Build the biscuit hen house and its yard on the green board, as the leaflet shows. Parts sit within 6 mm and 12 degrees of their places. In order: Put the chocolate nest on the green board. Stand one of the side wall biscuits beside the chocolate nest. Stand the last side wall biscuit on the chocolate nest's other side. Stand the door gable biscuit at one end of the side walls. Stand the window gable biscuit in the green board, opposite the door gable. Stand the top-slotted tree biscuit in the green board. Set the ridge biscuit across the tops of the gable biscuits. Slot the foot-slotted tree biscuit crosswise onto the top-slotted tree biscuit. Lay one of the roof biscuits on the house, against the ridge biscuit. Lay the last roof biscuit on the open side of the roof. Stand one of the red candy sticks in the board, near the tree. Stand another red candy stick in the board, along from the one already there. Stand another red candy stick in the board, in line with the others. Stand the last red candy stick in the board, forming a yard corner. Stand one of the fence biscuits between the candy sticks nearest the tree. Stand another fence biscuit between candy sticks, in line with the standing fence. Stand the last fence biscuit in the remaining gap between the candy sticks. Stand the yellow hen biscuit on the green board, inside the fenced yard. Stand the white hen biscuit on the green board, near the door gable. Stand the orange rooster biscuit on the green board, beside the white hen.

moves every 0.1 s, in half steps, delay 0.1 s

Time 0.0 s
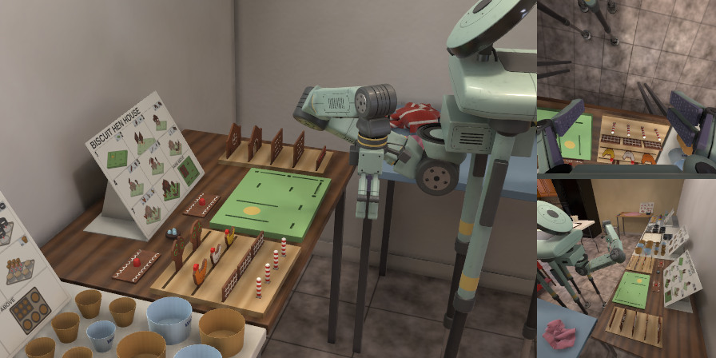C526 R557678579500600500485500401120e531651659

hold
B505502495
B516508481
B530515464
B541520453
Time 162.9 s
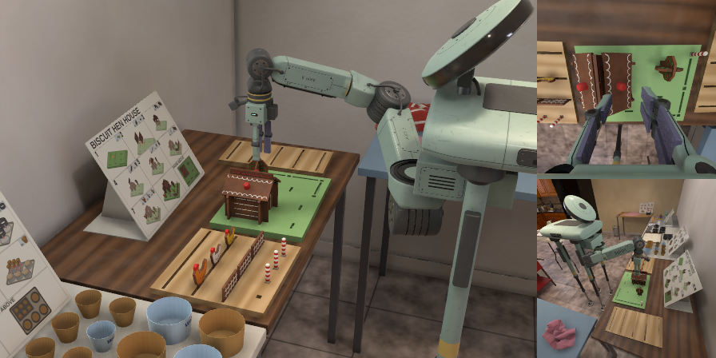C526 R495685664500600500530499595046e580651668

R507502392e488500499
R507504392e482500498
R507506392e479490493
R507506390e475482489
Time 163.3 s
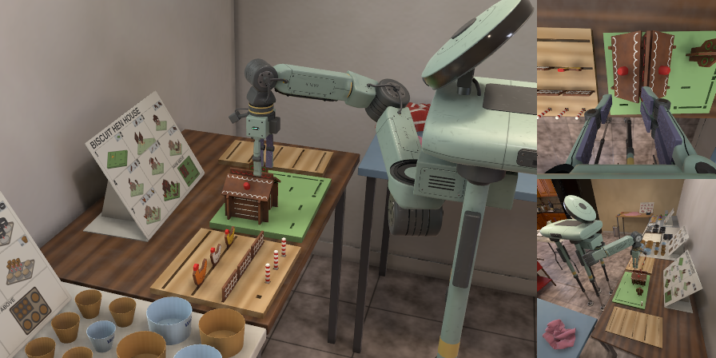C526 R496685638500600501531499595046e577648666

R507508392498502500500e471482487
R507512392e461492489
R507514392e451500490
R507514392e434514492
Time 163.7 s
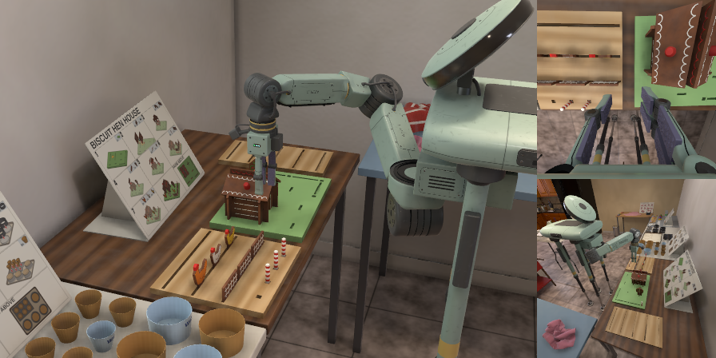C526 R497687618501600501532499595046e572645664

R509516392e429514488
R508518396e421520485
R506524394498502500500e420510475
R506530400e421512471
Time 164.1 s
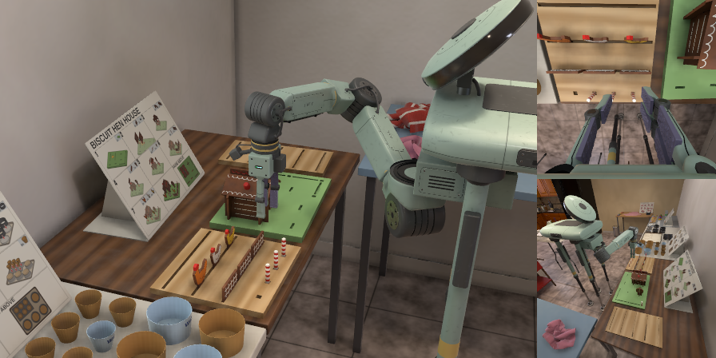C526 R499691591500600500532500595046e552647659

R507544408e421522469
R505556420500500502500e433520470
R505560444
R501552472
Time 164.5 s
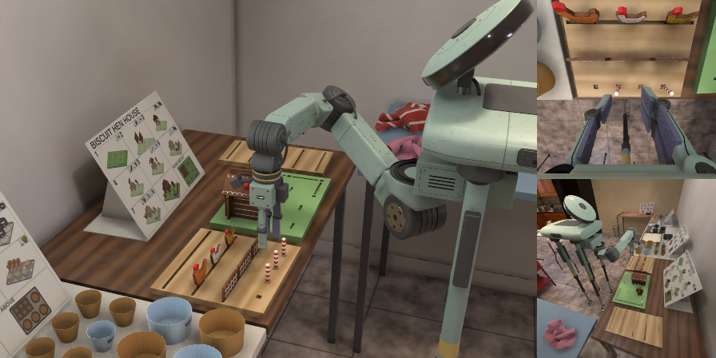C526 R500701573500600501533499594046e538651653

R499530492
R500512498
R500502500498500500500
hold
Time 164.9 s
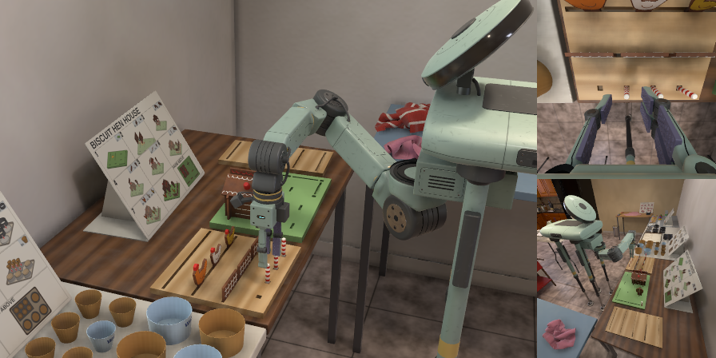C526 R501707571500600500533500594046e537652653

R500502500
R500522500
R502544500
R502546500
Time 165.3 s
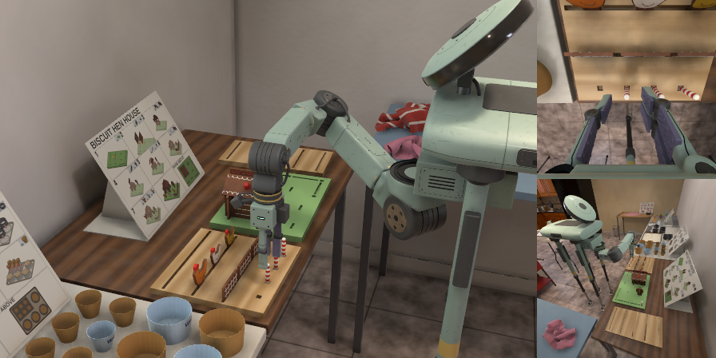C526 R500710571500600500533500594046e537654653

R502534500
R500518500
R500506500
hold
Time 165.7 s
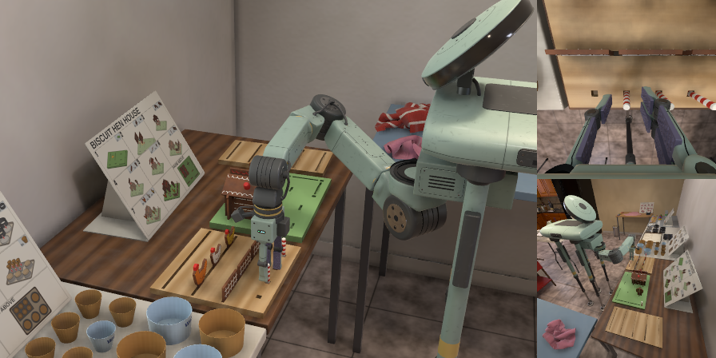C526 R501716571500600500533500594046e536655654

R500500500500500500462
hold
hold
hold
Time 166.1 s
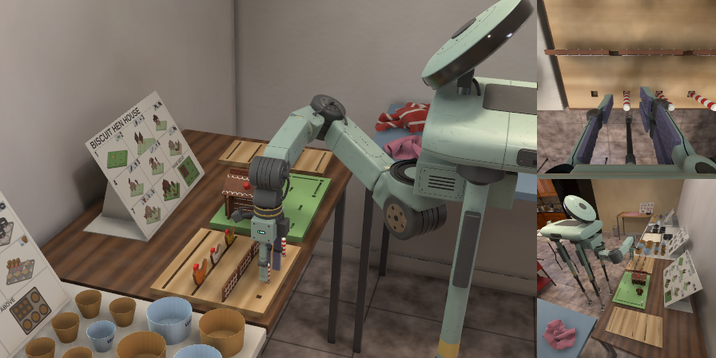C526 R501717571500600500533500594035e536656654

hold
hold
hold
hold
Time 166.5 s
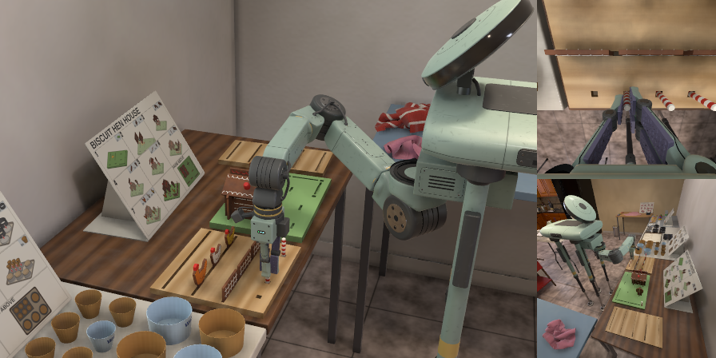C526 R501717571500600500533500594007e536656654

hold
hold
R500478500
R502454502
R506432515
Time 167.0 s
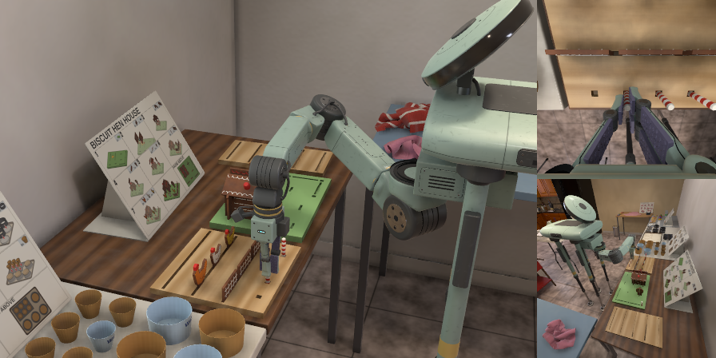C526 R501713571500600500533500594007e537654654

R512420534e536484516
R521430561
R529450582
R533474595
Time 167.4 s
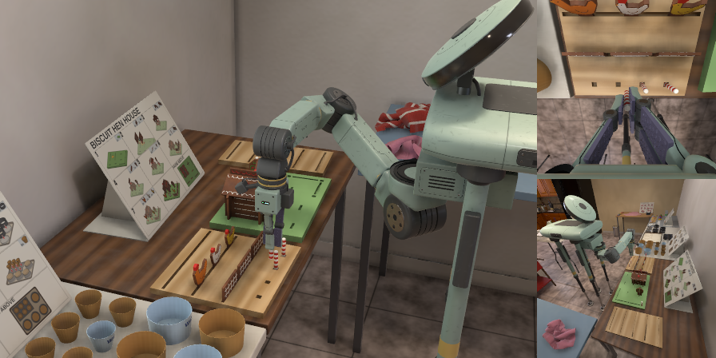C526 R504698580500600500533500594007e549652660

R535490599
R534500603500498498500e600528542
R534506605e611520535
R530508602e612508521
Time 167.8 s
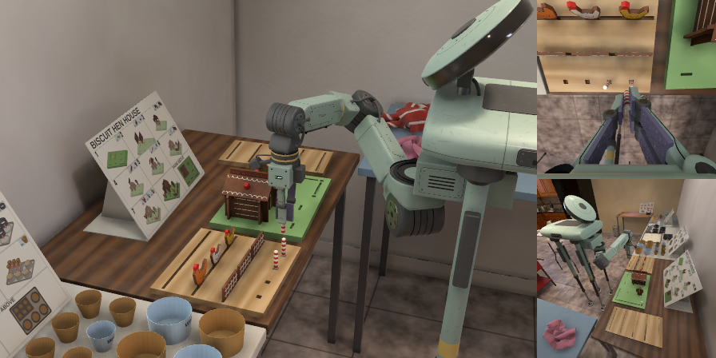C526 R512696602500600499532501595007e571659670

R528508604e614500509
R524506607e611490499
R522506607502498500500e595496495
R516506605e582492489
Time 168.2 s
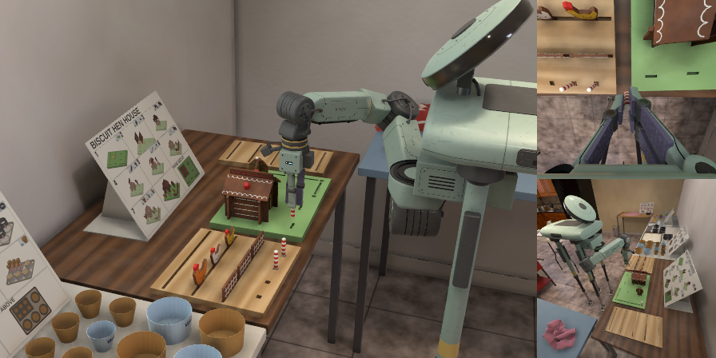C526 R517698622500600499532501595007e590658671

R513508608e566502490
R511508608e549510494
R507508610e542496489
R502506607e529490489
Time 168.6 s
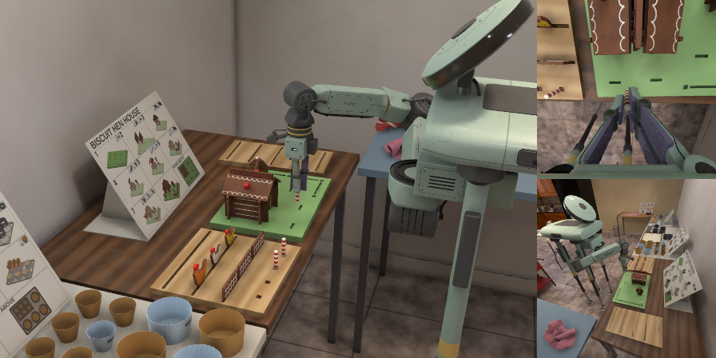C526 R521699648500600499531501595007e607659669

R500506605502498500500
R498506606
R496508606
R492508606
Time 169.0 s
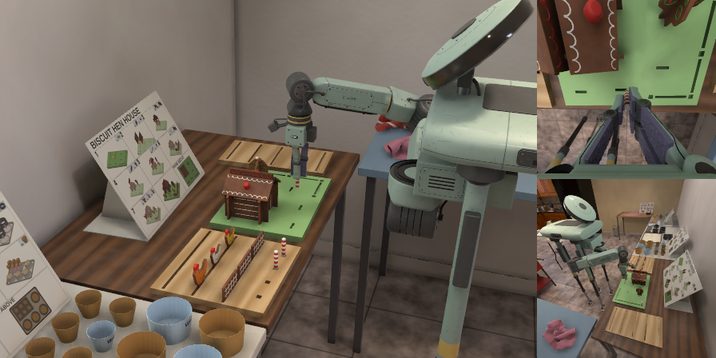C526 R521700671500600499530501595007e608661669

R489508607e479494504
R488508605e472480501
R485510609504498500500e465490504
R484522599
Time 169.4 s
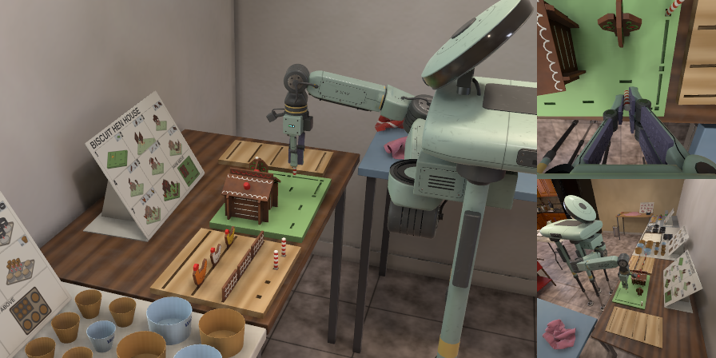C526 R519702694500600499530501595007e603660670

R486536587
R489544557
R493542525
R495526507
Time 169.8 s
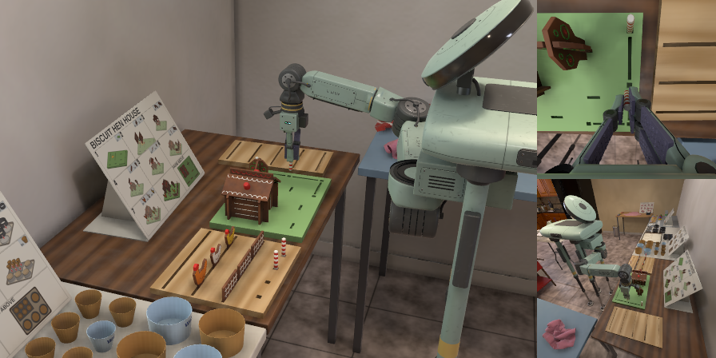C526 R517710710500600499530501596007e598665672

hold
hold
hold
hold
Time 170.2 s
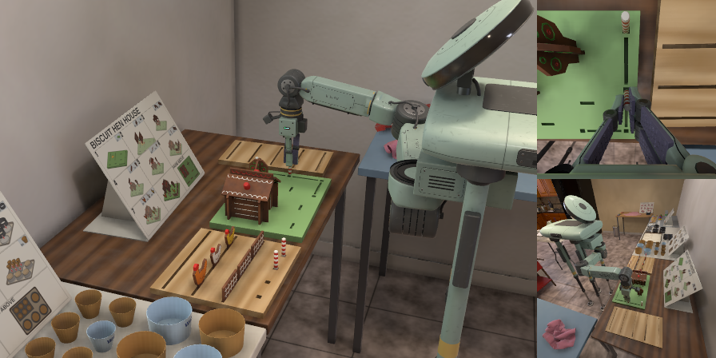C526 R517712710500600500529500596007e598665672

hold
R496502500
R496504500
R496506500
R498506500
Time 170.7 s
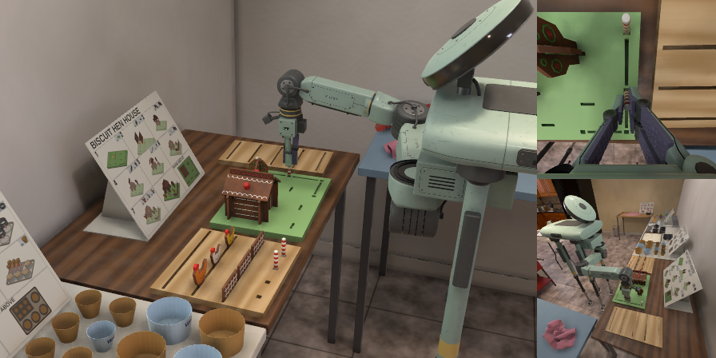C526 R516713710500600500529500596007e597666672

R500506500
R500508500
R500512500
R500512500
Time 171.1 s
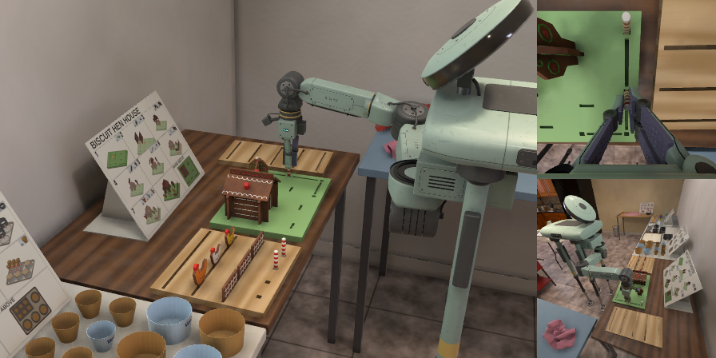C526 R516714710500600500530500596007e597667673

R500510500
R500508500
hold
hold
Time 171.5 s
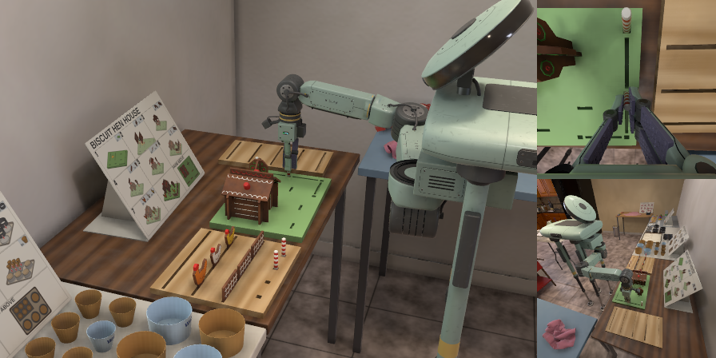C526 R516716710500600500530500596007e598667673

R500502500500500498507
hold
R500502500500500500500
hold
